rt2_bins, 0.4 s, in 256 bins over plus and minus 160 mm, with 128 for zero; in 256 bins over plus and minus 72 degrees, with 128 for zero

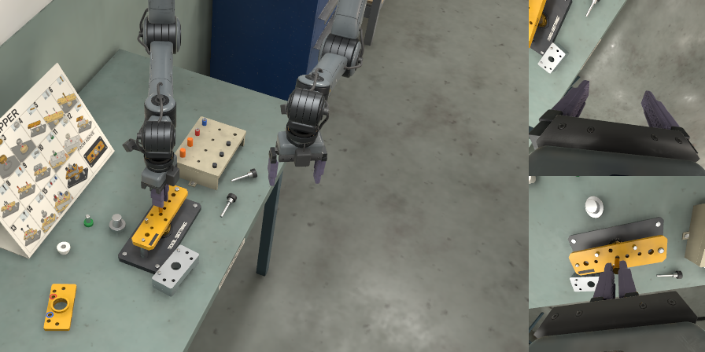R 392 -272 133, 0 0 -100, -87 49 0, 12. L 490 29 293, 0 0 -100, 0 100 0, 94. Base. Camera 1592 -303 1461, -68 16 -72, 14 99 8

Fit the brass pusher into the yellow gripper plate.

0 128 128 126 128 128 128 255 128 128 128 128 128 128 0 128 128 128
